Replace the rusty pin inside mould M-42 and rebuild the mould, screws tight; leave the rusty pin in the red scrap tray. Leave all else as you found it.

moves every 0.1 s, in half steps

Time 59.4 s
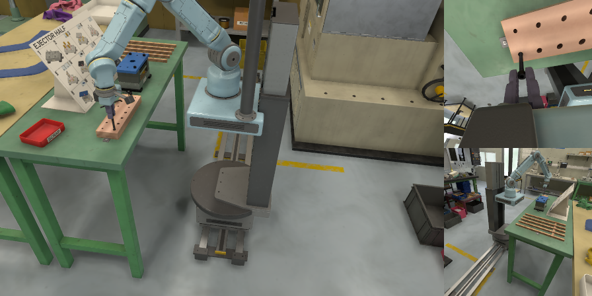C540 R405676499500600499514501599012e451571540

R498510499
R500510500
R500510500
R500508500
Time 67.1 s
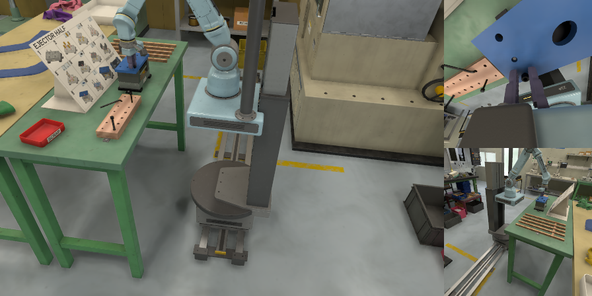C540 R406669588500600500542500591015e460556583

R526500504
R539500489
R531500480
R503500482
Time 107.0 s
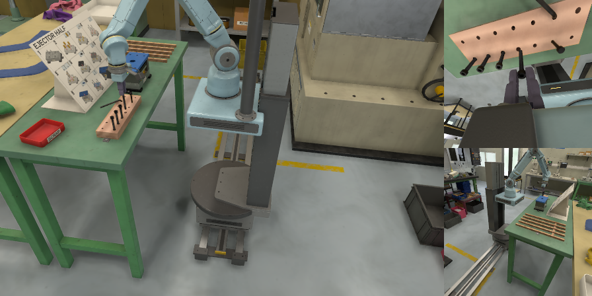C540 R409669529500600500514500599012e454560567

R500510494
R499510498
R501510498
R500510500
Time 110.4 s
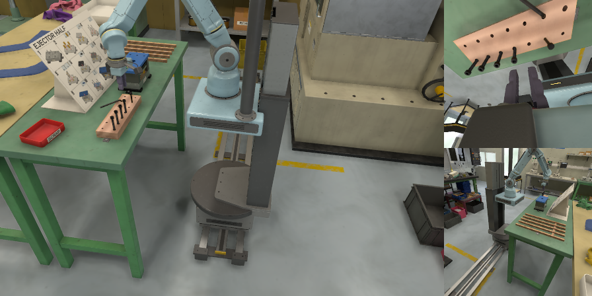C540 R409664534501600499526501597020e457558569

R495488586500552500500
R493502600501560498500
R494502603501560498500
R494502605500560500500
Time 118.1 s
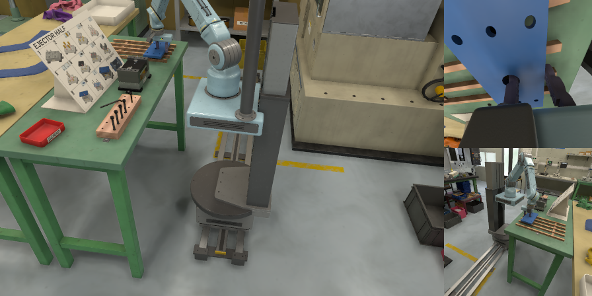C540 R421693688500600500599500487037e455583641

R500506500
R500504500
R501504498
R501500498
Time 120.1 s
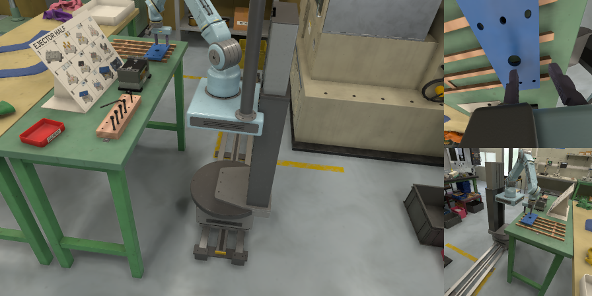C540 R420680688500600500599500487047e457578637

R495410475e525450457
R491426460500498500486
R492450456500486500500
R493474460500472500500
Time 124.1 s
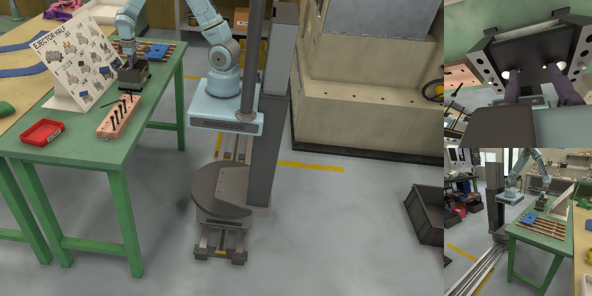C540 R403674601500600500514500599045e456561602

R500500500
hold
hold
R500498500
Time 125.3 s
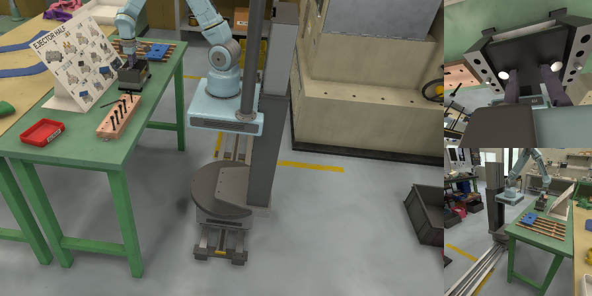C540 R403674602500600500514500599035e456560602

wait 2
R500502500
R500500500500500500506
R499500498
R499500496500500500513
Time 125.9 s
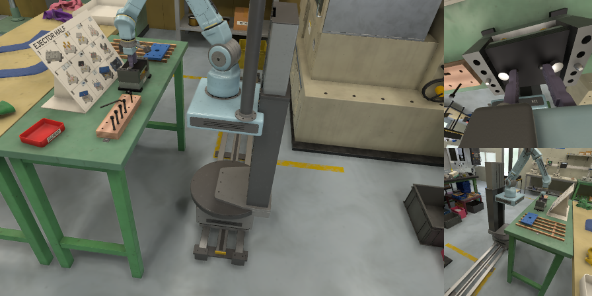C540 R403674601500600500514500599040e456561602

R499500496
R499500498500500500513
R499500496
hold
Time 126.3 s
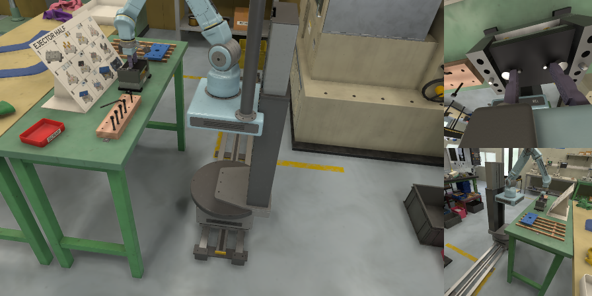C540 R403674600500600499514501599050e456561602

R500500500
hold
R500496500
R500494500
R500490500
R499486502
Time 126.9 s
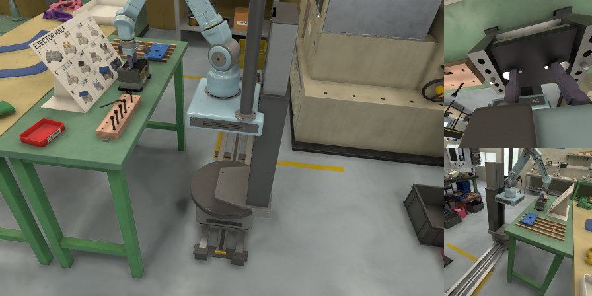C540 R403674600500600499514501599050e456561602

R499482502
R500480500
hold
hold
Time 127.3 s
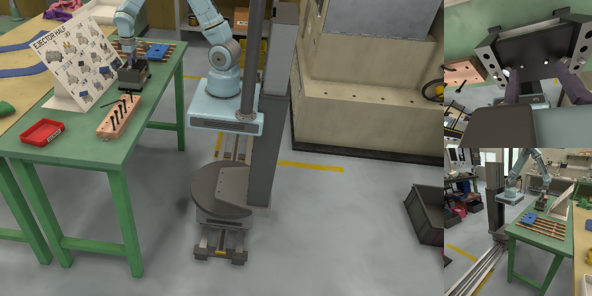C540 R402671599500600499514501599055e458559601

hold
R502498513502500501479
R503494520
R504486516
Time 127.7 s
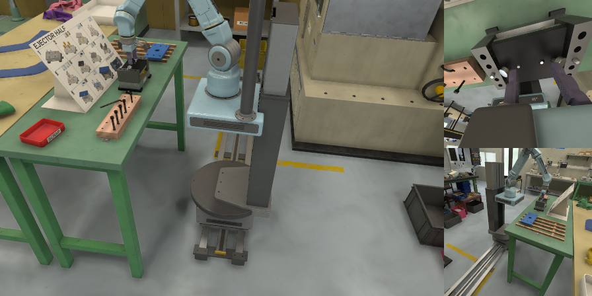C540 R403670602500600500514500599045e459559601

R501480502
R501486498
R500496500
hold
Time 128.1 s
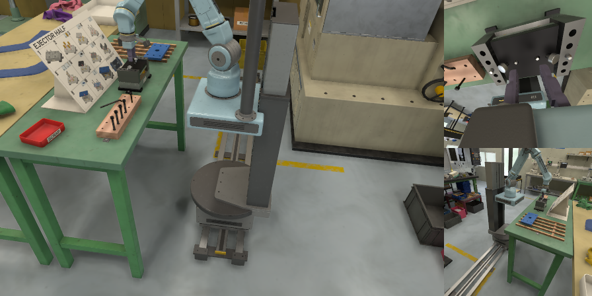C540 R403667602500600500514500599033e461558601

hold
R499514502
R498526501
R498528501
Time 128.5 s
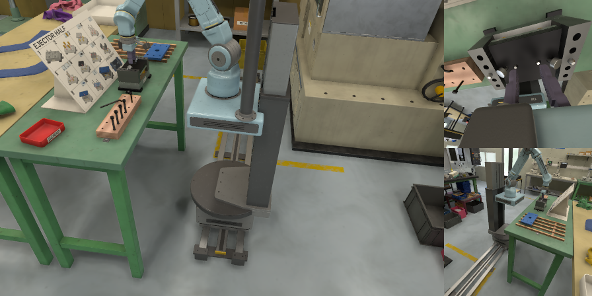C540 R402671602500600500514500599033e459559602

R500522500
R500514500
R500508500500500500511
R499504496
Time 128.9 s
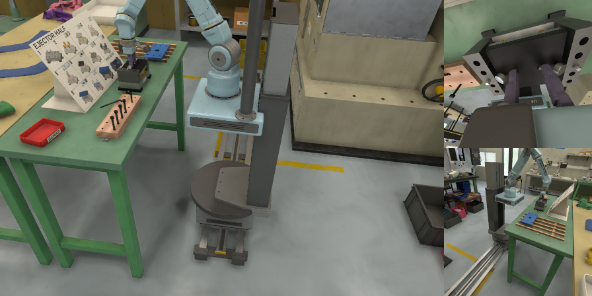C540 R402674602500600500514500599041e456561602

R500502492500500500512
R500500494
hold
hold
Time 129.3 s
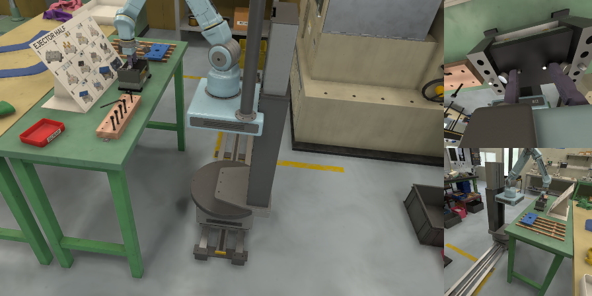C540 R402674601500600500514500599047e456561601

R499498502
R499496502
R501494502500500500488
R501494504
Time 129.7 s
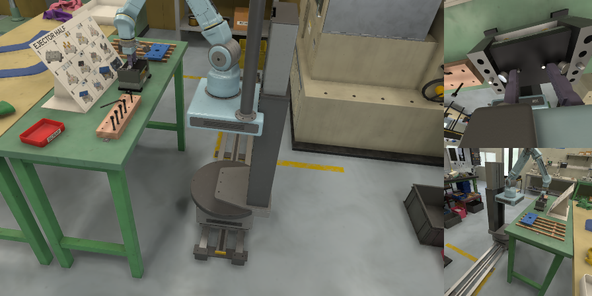C540 R402673601500600500514500599039e456560601

R500498506
R500502506
R501504504
R500506500
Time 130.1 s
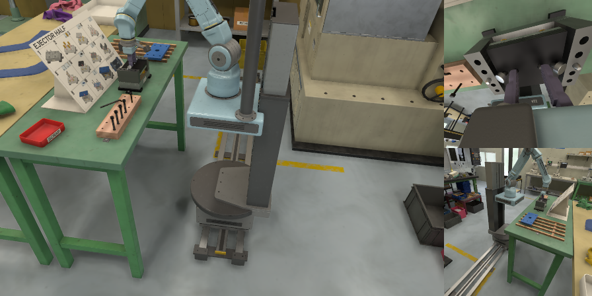C540 R402674602500600500514500599035e456560602

R500508500
hold
hold
hold
R500500500500502500506
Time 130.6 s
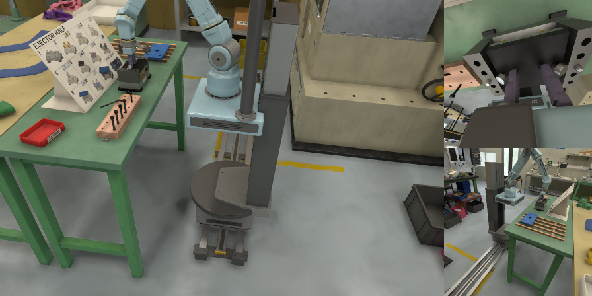C540 R402674602499600500514500599035e456561602

R501500498
R501500496500500500509
R500500494
R499500496501500498513
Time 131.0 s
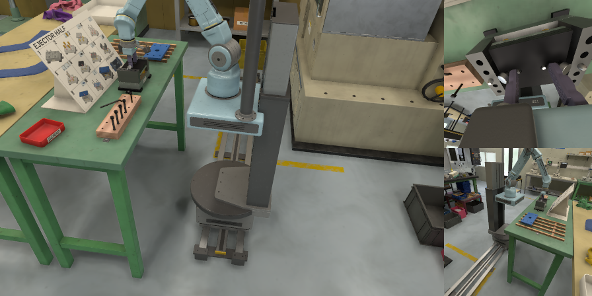C540 R402674601499600500514500599047e456561602

hold
R500500500
hold
hold
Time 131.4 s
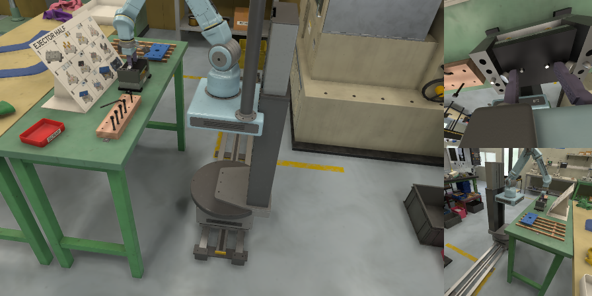C540 R402674600500600501514499599054e456561601

R500502506
R500498506
R500494506
R500492506
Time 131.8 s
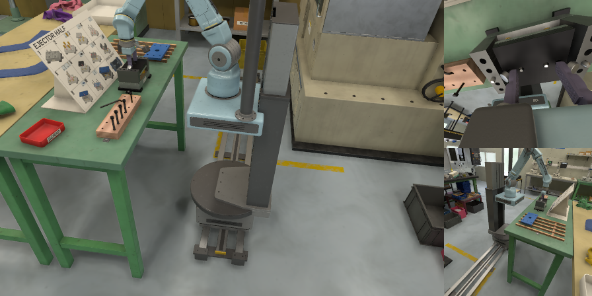C540 R402673600500600501514499599056e456560601

R501492504
R501492502
R500494500
hold
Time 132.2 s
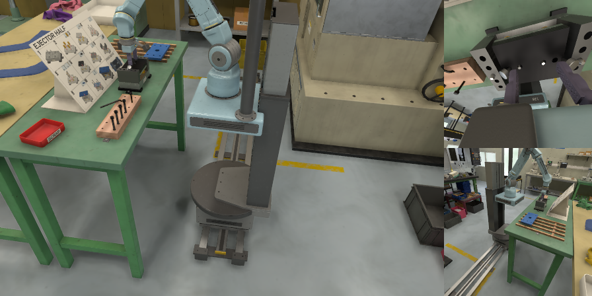C540 R402671600500600500514500599058e457560601

hold
hold
hold
R500496506499500502475
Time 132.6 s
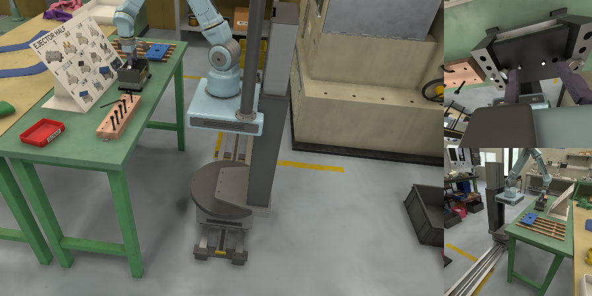C540 R402671600500600500514500599058e457560601

R502492513
R503486511500500500500
R501480502
R501484498
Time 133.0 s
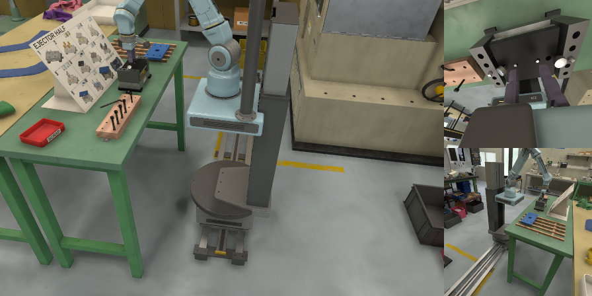C540 R403668602500600500514500599033e460558601

hold
hold
hold
R498514499
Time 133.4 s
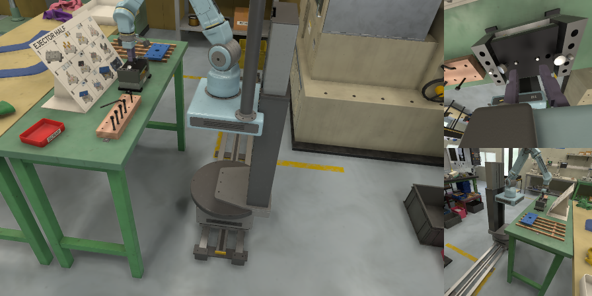C540 R403667602500600500514500599033e460558601

R498526499
R498528499
R500522500
R500516500
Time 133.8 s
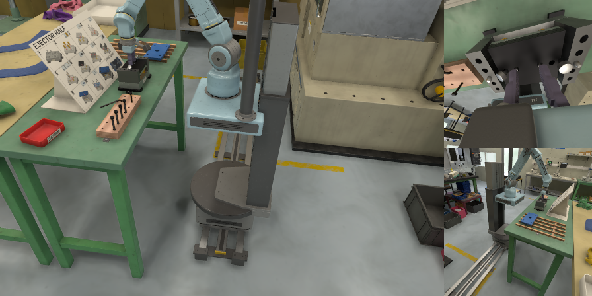C540 R402673602500600500514500599033e457560602

R500510500500500500511
R501504496
R500500492500500500515
hold
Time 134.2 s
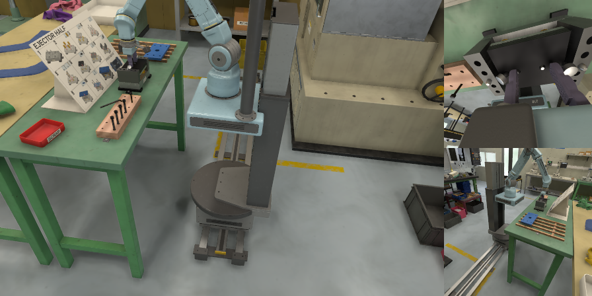C540 R402674601500600500514500599048e456561601

R499500496
R499498498
hold
R500496500
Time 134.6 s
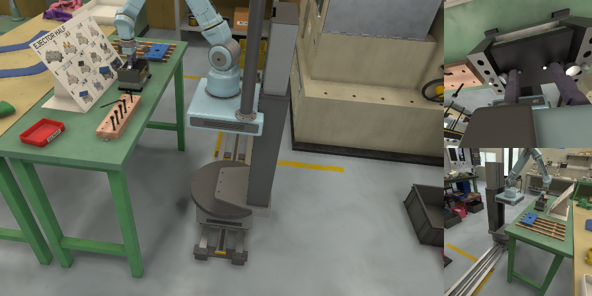C540 R402674600500600500514500599048e456561601

R499496502500500500487
R501496504
R500500506
R501502504
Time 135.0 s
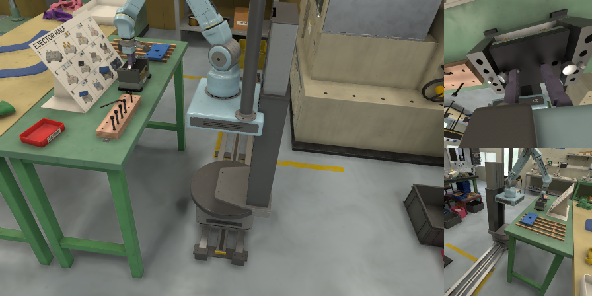C540 R402673601500600500514500599035e456560601

R501504502
R501506502
R499508502
hold
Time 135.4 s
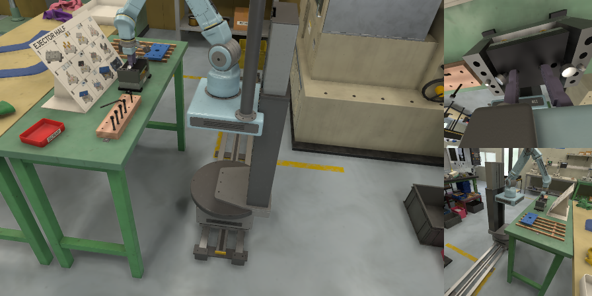C540 R402674602500600500514500599035e456561602

hold
hold
R501500498500500500506
hold
R499500496500500500511
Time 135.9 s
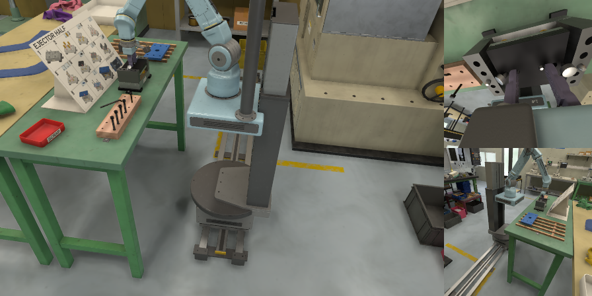C540 R402674602500600500514500599041e456561602

R498500493
R498500493500500500512
R500500494
hold
